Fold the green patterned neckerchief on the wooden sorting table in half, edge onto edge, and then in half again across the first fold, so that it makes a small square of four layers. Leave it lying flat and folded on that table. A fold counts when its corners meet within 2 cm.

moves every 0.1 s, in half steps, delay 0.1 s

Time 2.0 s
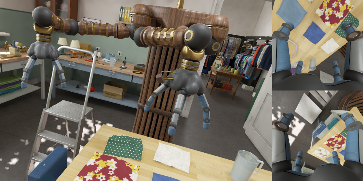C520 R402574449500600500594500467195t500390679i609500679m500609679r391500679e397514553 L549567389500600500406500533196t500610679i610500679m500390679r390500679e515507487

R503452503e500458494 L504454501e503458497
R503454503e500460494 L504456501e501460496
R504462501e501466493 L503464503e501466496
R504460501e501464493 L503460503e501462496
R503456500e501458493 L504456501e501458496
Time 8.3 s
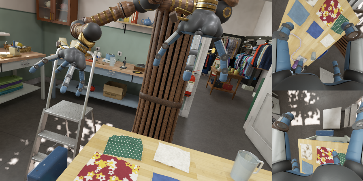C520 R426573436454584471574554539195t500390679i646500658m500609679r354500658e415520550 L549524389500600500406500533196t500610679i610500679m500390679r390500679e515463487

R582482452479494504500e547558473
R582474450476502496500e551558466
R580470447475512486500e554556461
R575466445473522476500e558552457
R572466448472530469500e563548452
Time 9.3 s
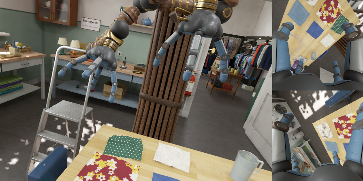C520 R465562410471583452596524484195t500390679i646500658m500609679r354500658e449548529 L549524389500600500406500533196t500610679i610500679m500390679r390500679e515463487

R558512493492544455500e576538481
R557518500495544455500e576536486
R558526507499544456500e576532492
R558532513503544458500e574530498
R556534514504540462500e569526502
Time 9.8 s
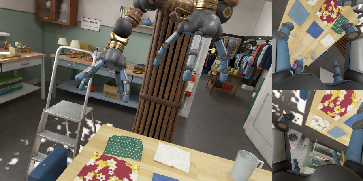C520 R481567409490590458581482444195t500390679i646500658m500609679r354500658e471558527 L549524389500600500406500533196t500610679i610500679m500390679r390500679e515463487

R556536517506538466500e564524505
R556536517506536469500e561520507
R556534514504532473500e557518509
R556534514506528477500e549514510
R555534516506528480500e545512512
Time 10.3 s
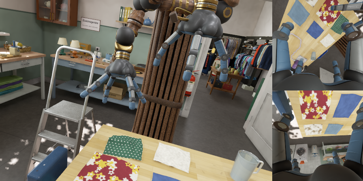C520 R496577413505593463549466420195t500390679i646500658m500609679r354500658e488564530 L549524389500600500406500533196t500610679i610500679m500390679r390500679e515463487

R552530516504526482500e542512514
R551530517504524484500e539510517
R548532517504524487500e537510517
R547532519504524487500e534508520
R542534523504524487500e530508521
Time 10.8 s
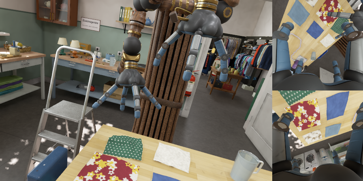C520 R510587418511593466521464409195t500390679i646500658m500609679r354500658e499567536 L549524389500600500406500533196t500610679i610500679m500390679r390500679e515463487

R539534526506522489500e527508524
R537536529507522490500e524506524
R532536530507522493500e521506524
R528536531507520493500e520506526
R525536531507520493500
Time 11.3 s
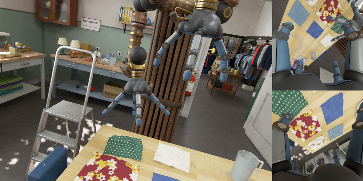C520 R519597425513594469497469405195t500390679i646500658m500609679r354500658e506569545 L549524389500600500406500533196t500610679i610500679m500390679r390500679e515463487

R521536533507520493500
R518538535507520496500
R515536535507520496500
R513534535507518496500
R508532534507518499500
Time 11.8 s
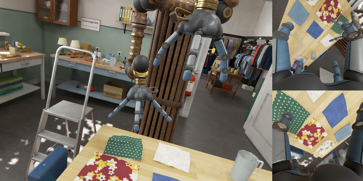C520 R524607434513595473477476406195t500390679i646500658m500609679r354500658e509570554 L549524389500600500406500533196t500610679i610500679m500390679r390500679e515463487

R507534533507518499500
R505532534506516500500e497500523
R503530534506514500500e491500523
R500532537506516500500
R496534538507518501500
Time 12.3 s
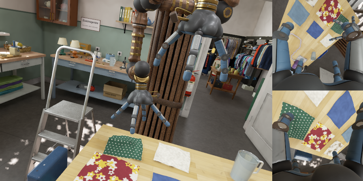C520 R525615442510597477464482409195t500390679i646500658m500609679r354500658e509570561 L549524389500600500406500533196t500610679i610500679m500390679r390500679e515463487

R496528532504516501500
R496522527504514501500
R494520525504512501500e490500513
R494518523504510501500e486500511
R494518523503508503500
